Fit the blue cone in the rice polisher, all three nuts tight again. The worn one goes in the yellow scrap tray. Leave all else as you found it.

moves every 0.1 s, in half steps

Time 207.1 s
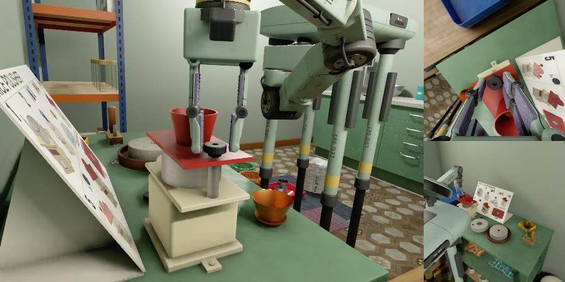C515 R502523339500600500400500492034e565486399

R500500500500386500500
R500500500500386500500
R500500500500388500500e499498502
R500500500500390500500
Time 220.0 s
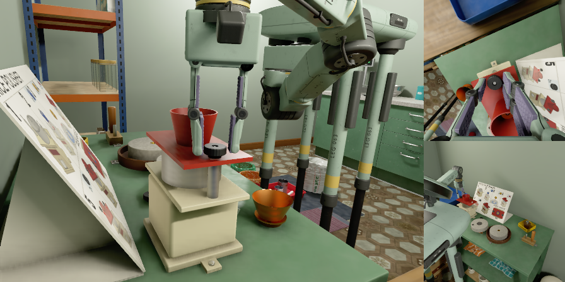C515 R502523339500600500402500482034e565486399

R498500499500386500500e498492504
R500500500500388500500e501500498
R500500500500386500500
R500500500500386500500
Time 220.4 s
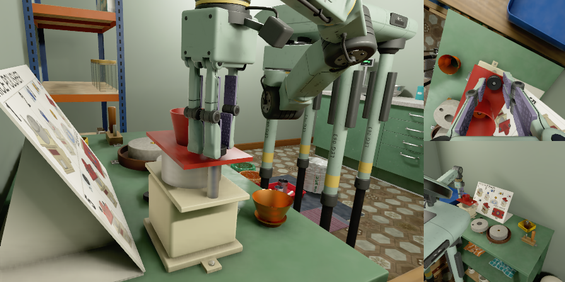C515 R502523339500600500446500416034e565484399

R499500502500388500500e500502500
R500502500500386500500
R500502500500394500486
R500500500500434500500
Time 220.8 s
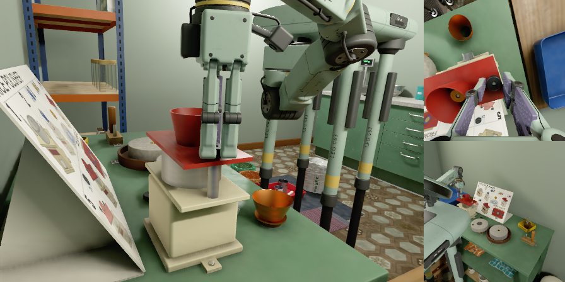C515 R502524339500600500523500403034e565484400

R499500502500488500500
R500502500500544500500
R500502500500584500500
R500502500500602500500
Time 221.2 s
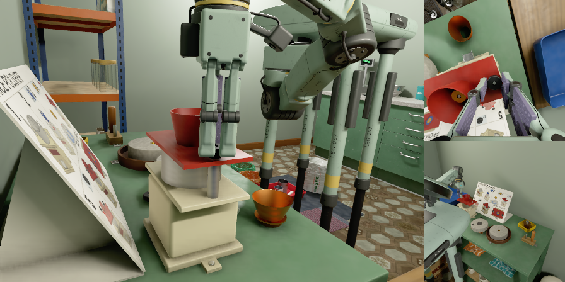C515 R502523339500600500503500400028e565484400

R500502500500606500500
R500502500500606500500
R500502500500604500500
R500502500500604500500
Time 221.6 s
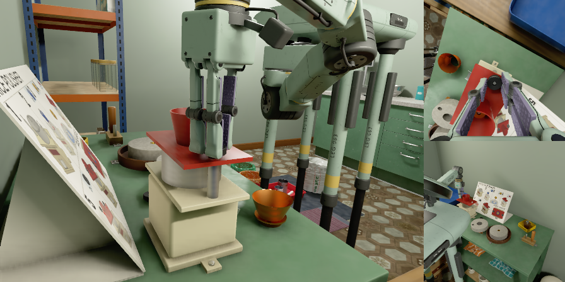C515 R502524339500600500433500426028e565487398

R500502500500606500500
R500502500500606500500
R500502500500606500500
R500502500500604500500
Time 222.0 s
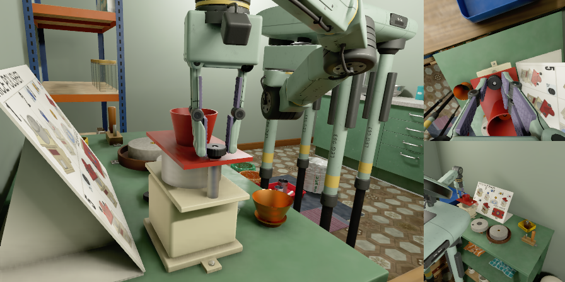C515 R502524339500600500400500493028e565490397

R500502500500602500500
R500502500500604500500
R500502500500606500500
R500502500500606500500
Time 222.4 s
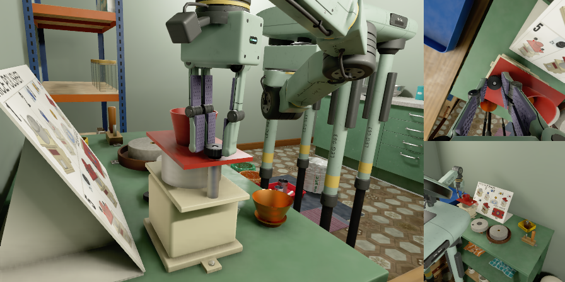C515 R502524339500600500422500563028e566492396

R500502500500604500500
R500502500500604500500
R500502500500604500500
R500502500500604500500
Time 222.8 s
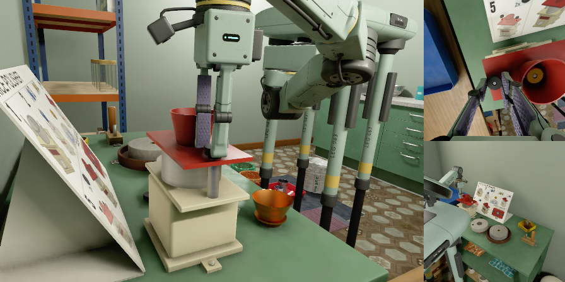C515 R502524339500600500487500599028e565494395

R500502500500600500500
R499502502500586500500
R500502500500564500500
R500502500500548500500
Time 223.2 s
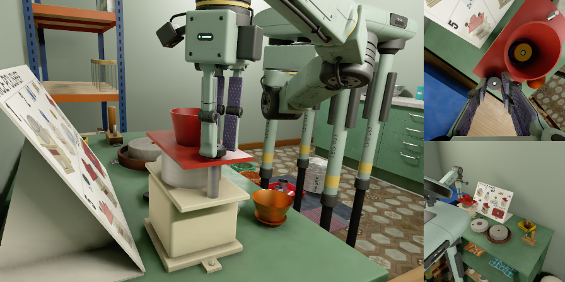C515 R502524339500600500546500589028e565496394

R500500500500534500500
hold
R500500500500508500500
hold
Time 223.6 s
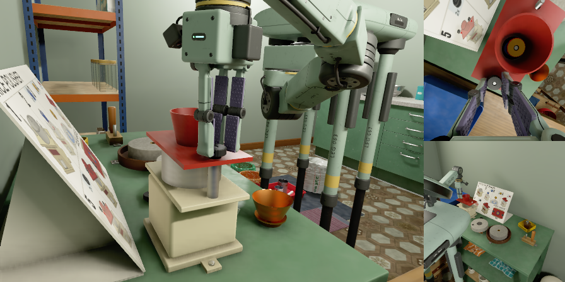C515 R502524339500600500558500581028e565496394

hold
R500500500500502500510
R500500500500502500507
hold
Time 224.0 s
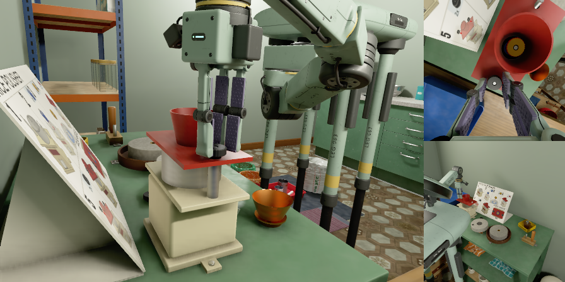C515 R502524339500600500559500581035e565496394

hold
R500498500
R502482501
R503462503
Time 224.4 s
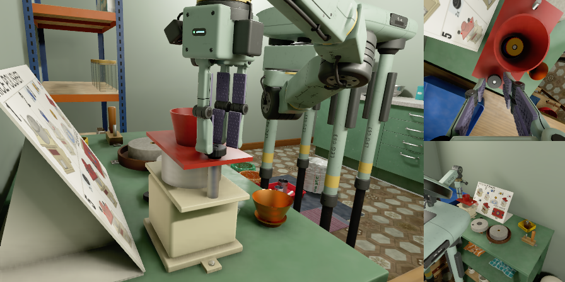C515 R502521339500600500559500580035e564495395

R507446509500496500500
R512440518500494500503
R506446533500488500500
R490456550500484500500
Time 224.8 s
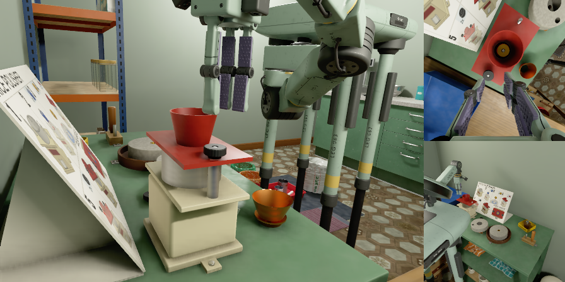C515 R503510344499600500554500584038e564489397

R467466568501478498500
R452472582501470498500
R442490586500466500500
R434506587500466500500
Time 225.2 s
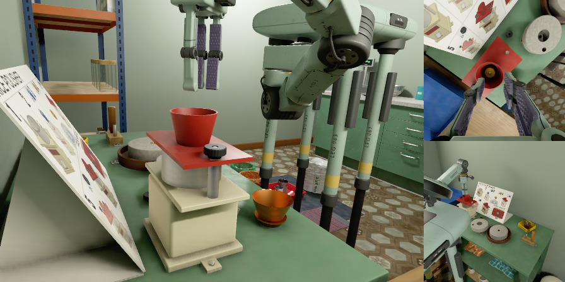C515 R493506361500600499535501594038e564485399

R432522584502466501500
R431534579502466501500e484494502
R437550571502466501500
R441562566502464501500
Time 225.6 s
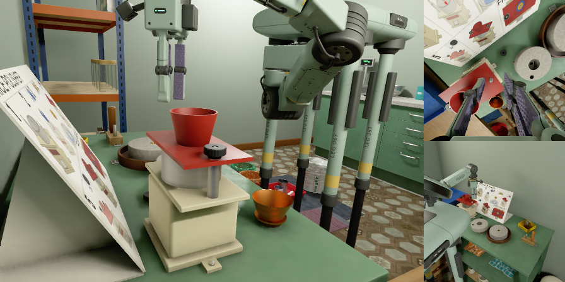C515 R479514377500600499511501599038e561484400

R450578555502464501500
R460590542502464501500
R470602531501464503500
R478604521501464503500
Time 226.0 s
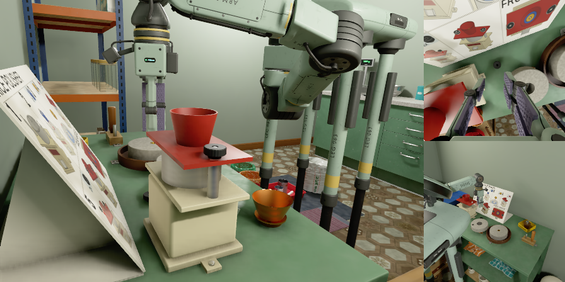C515 R471533386500600500485500599038e559488397

R487602514500468500500
R492590508500476500500
R496568505501486503500
R499546502501492503500
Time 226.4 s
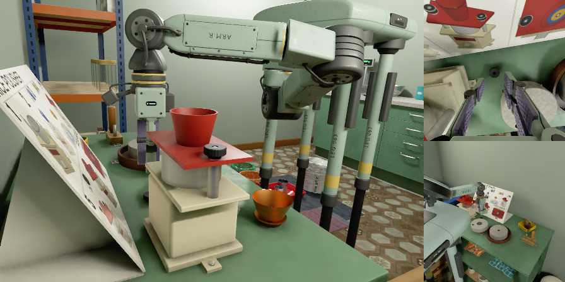C515 R470550387500600500469500595038e560494395

R500532500
R500522500
R500512500
hold
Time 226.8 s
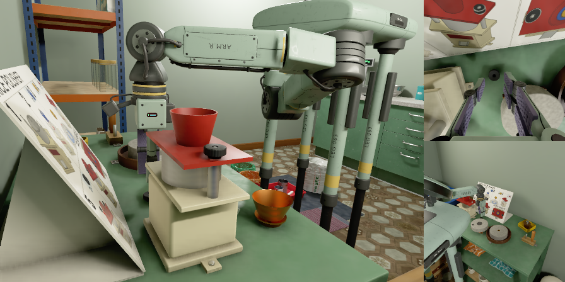C515 R470554387500600500469500595038e560496394

hold
hold
R500514500
R500530500
R500542500
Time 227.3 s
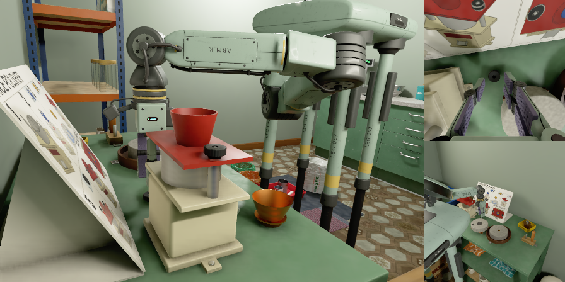C515 R470557387500600500469500595038e560498393

R500542500
R500532500
R502522501
R500514500
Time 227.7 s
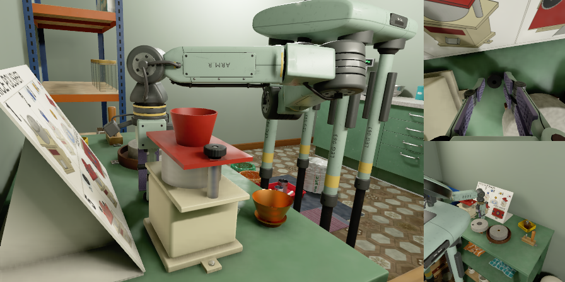C515 R470564387500600500469500595038e560501392

R500508500
R500504500
hold
hold
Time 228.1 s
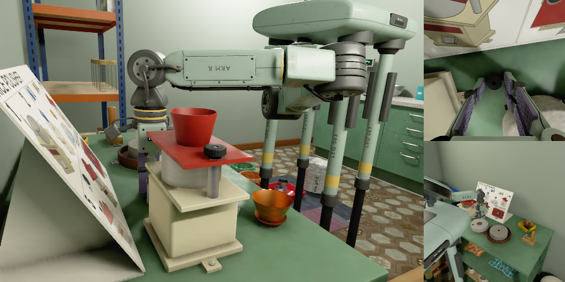C515 R470565387500600500469500595038e560501392

R500500500500500500483
hold
hold
hold
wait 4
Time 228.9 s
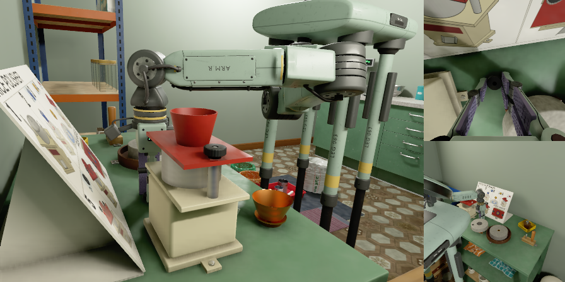C515 R470565387500600500469500595029e560501392

hold
hold
hold
R500500500500500500490
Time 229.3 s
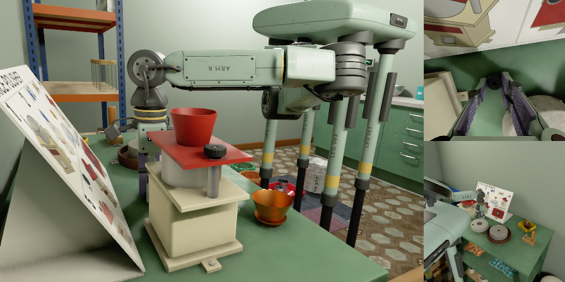C515 R470565387500600500469500595028e560501392

hold
hold
hold
hold
R500480500
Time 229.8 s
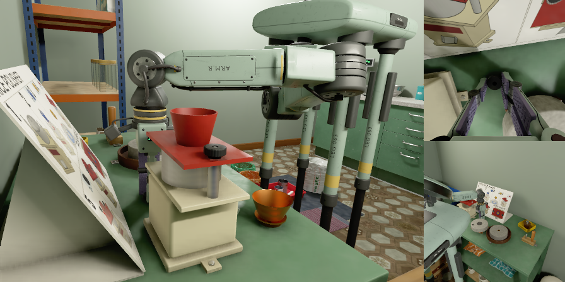C515 R470565387500600500469500595028e560501392

R500456500500496500500
R500430500500480500500
R501414498500462500500e495480507
R502404496500446500500e493472510
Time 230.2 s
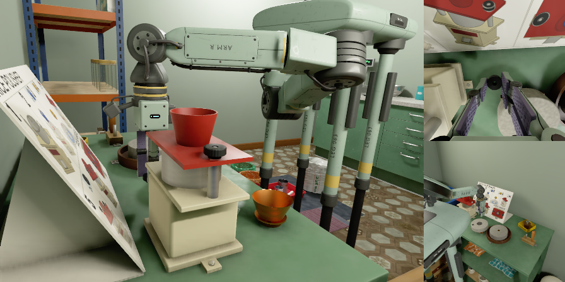C515 R470552387499600500456500590028e560496394

R504408495501436498500e495458517
R510412491501432498500e496464516
R515416485500430500500e500476511
R525426476500430500500e510472513
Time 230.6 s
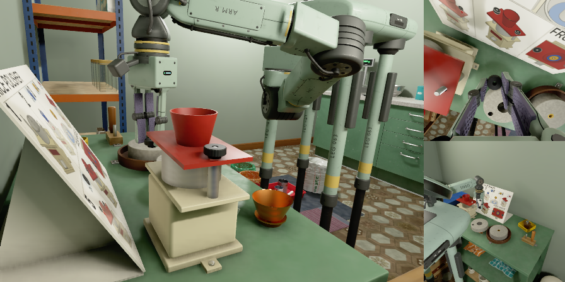C515 R472533385499600500419500559028e560490397

R531434472501430498500
R535440469500430500500e516476513
R536450466500432500500e515492506
R538464462500442500500e516494504
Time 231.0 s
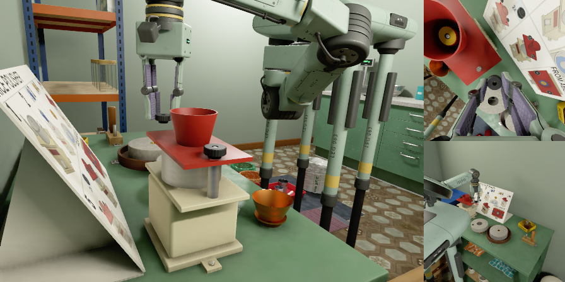C515 R479520379499600500401499513028e564485399

R535476463501454498500
R525492472499472497500
R514506482498488499500
R506512492
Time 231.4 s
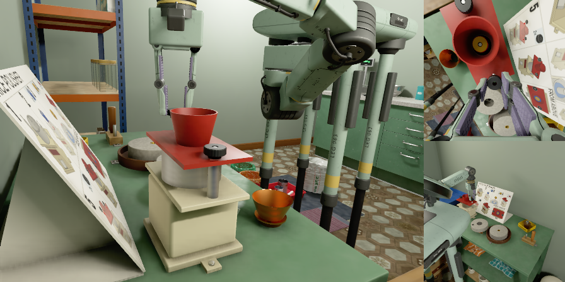C515 R484518373500600500401500489028e566483400

R503512497500500500500
hold
hold
hold
hold
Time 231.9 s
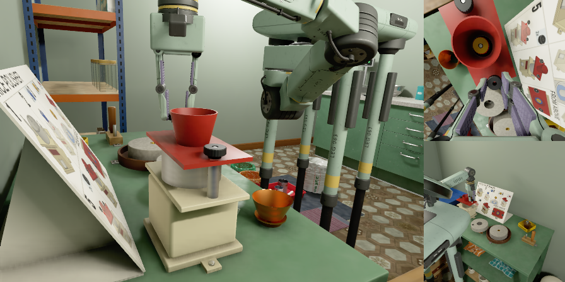C515 R485520373500600500401500489028e567484400

R498504499
R498508499
R500512500
R500512500
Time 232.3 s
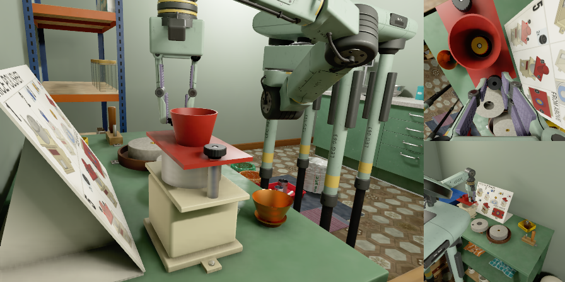C515 R485521372500600500401500489028e567485400

R500510500
R500508500500506500500
R500506500500544500500
R500502500500584500500
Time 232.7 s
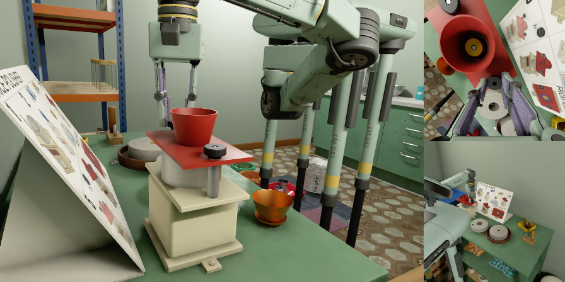C515 R485523373500600500400500510028e567486399

R500502500500604500500
R500502500500608500500
R500502500500608500500
R500502500500608500500
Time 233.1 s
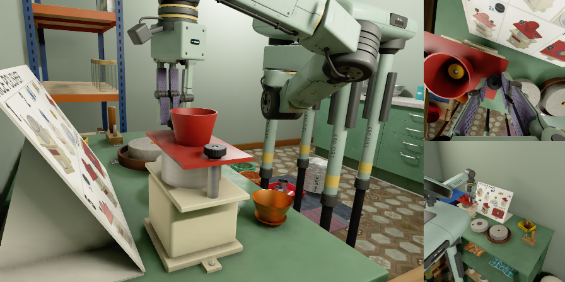C515 R485523372500600500435500576028e567492396

R500502500500610500500e496514494
R500502500500610500500e498502499
R500502500500606500500
R500502500500608500500e499504497
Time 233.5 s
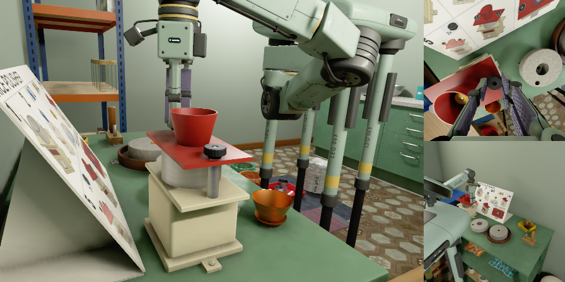C515 R485523372500600500508500600028e566494395

R500502500500608500500e500496500
R500502500500610500500
R500502500500608500500e499496502
R500502500500608500500
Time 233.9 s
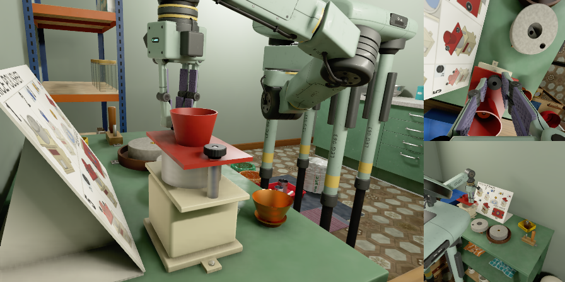C515 R485523372499600500577500563028e566494395

R500502500500606500500e498502499
R499502502500608500500e501494503
R499502502500610500500
R500502500500608500500e497508497
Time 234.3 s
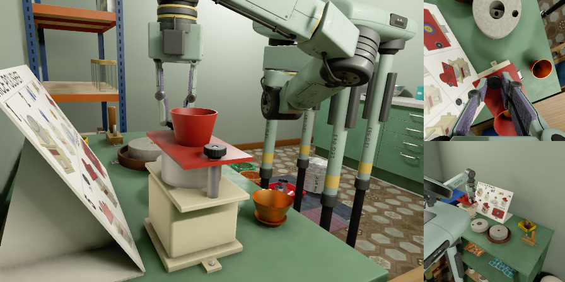C515 R484523372500600500600500491028e566494395

R500502500500608500500e502496501
R500502500500610500500
R500502500500608500500
R500502500500602500500
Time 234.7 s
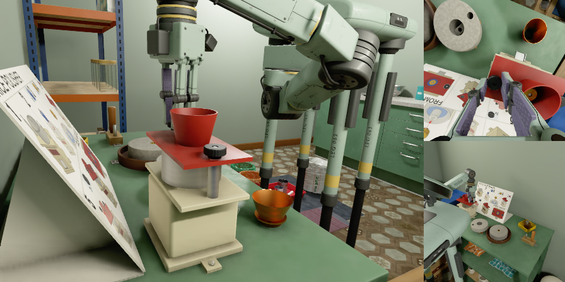C515 R484523372500600500564500423028e565496394

R500502500500564500500
R500502500500526500500
hold
hold
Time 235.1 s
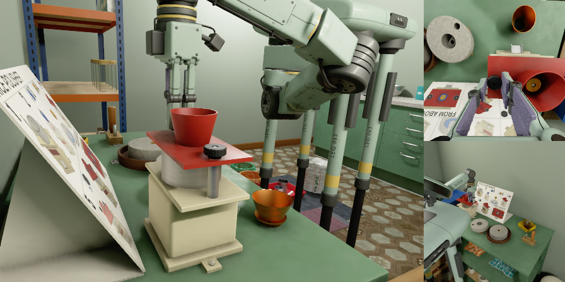C515 R484523372500600500548500412028e564498394

R500502500500494500510
R500502500500484500506
R500500500500448500500
R499498502500412500500
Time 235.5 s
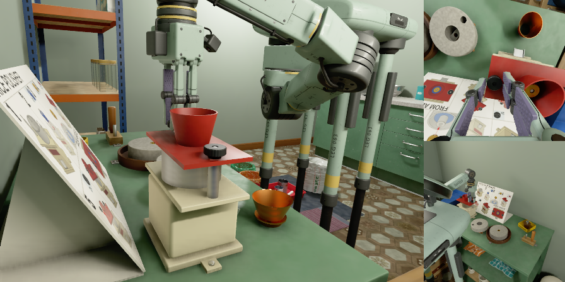C515 R484523372500600500569500427034e565497394

R499498502500392500500e510470513
R500498500500392500500
R501498498500388500500
R500500500500390500500
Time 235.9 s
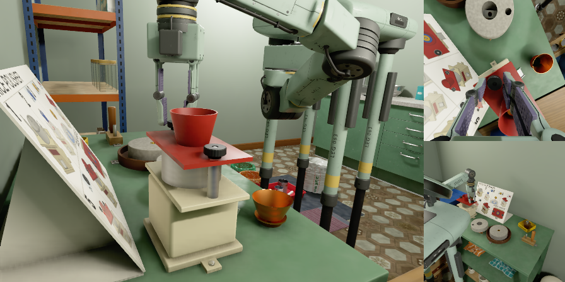C515 R485523372500600500600500498034e566491397

R500500500500390500500
R500500500500390500500
R500498500499388502500
R502500501500390500500e503488508
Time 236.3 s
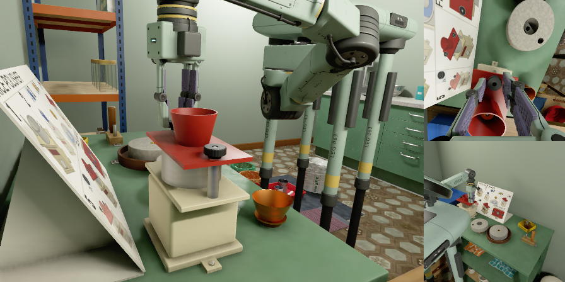C515 R484523373500600500571500570034e567485399

R500500500500386500500e501496503
R500500500500388500500e499506497
R500498500500388500500
R500500500500388500500e501504498
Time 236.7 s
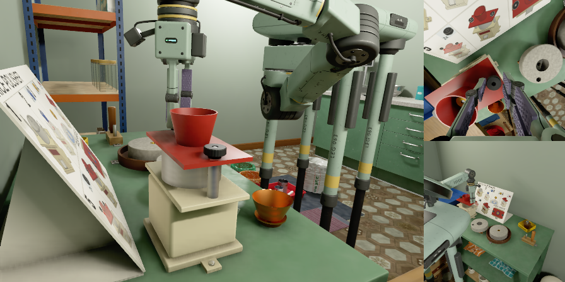C515 R485523373500600500498500600034e568485400

R500500500500388500500
R500500500500390500500e500506496
R501500498500388500500
R500500500500390500500e498502499
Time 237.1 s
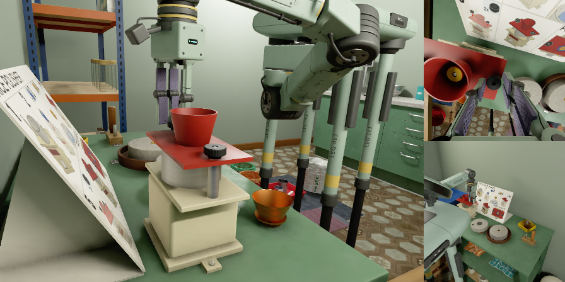C515 R485523372500600500426500567034e568485400

R500500500500390500500e498500499
R500500500500390500500e499506497
R500500500500388500500e498500499
R500500500500390500500e499496502
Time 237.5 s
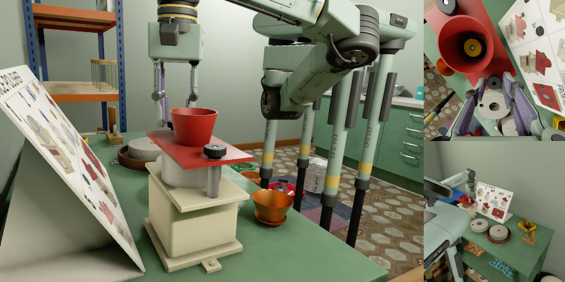C515 R484523373500600500400500494034e568485400

R500500500500390500500e500498500
R502500501500388500500e500500500
R500500500500388500500e499504497
R500500500500388500500
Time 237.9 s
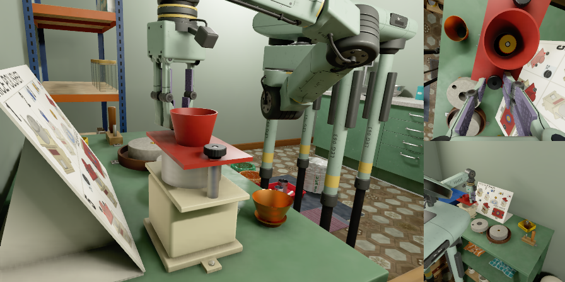C515 R485523373500600500435500424034e568485400

R500500500500388500500
R503500499500396500487
R500500500500438500500e501488509
R498500499502488501500
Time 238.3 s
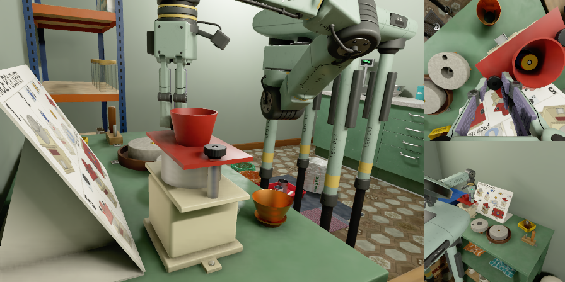C515 R485523373500600500486500401029e568480402

R498502499502546501500
R500502500500588500500
R500502500500610500500
R500502500500614500490
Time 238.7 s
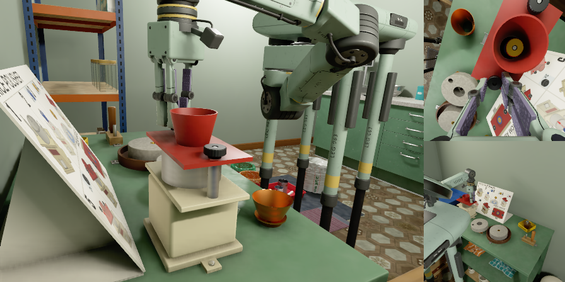C515 R485523372501600500431500427028e567485400

R500502500500616500500
R500502500500612500500
R500502500502612501500
R499502502502612501500
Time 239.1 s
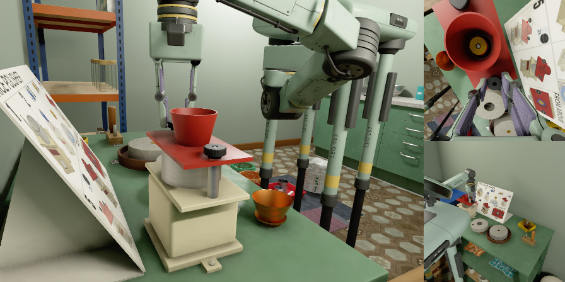C515 R485523372500600500400500501028e567491397

R499502502500612500500
R499502502500612500500e500512496
R499502502500614500500
R499502502500612500500e501506498
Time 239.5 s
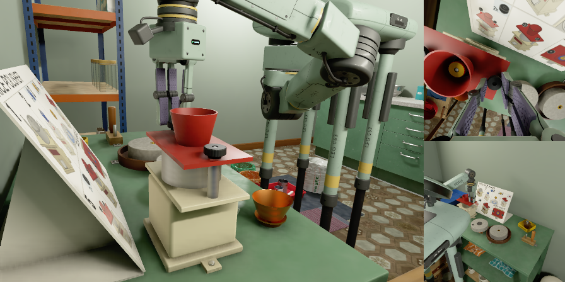C515 R485523372500600499431500573028e566494395

R502502501502614501500e504496502
R502502501500614500500
R502502501500612500500e500498500
R502502501501614498500e500500500
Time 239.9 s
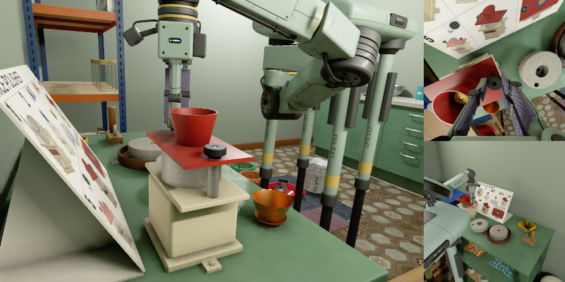C515 R484523372499600500506500600028e566494395

R502502501501614498500
R502502501501612498500e499496502
R502502501500612500500
R502502501500610500500e499504497
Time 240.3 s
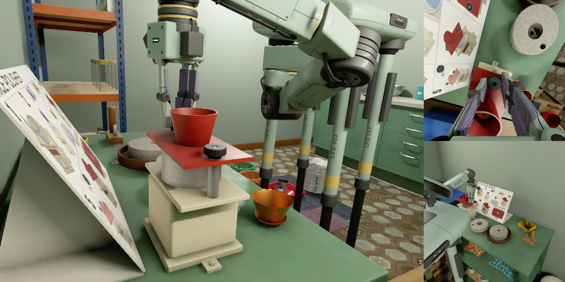C515 R484523372499600500577501564028e566494395

R502502501501612498500e501494503
R502502501501614498500
R503502499500612500500e500498500
R501502498500612500500e502496501
